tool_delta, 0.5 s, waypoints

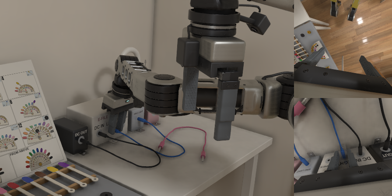R -72 508 1259, -14 98 12, -64 0 -77, 25. L 94 217 602, 0 100 0, 28 0 -96, 110. Base. Camera 555, 1 31 95, 100 -5 0

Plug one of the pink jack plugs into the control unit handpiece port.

R507496476498500490507 L500500500 B500500500
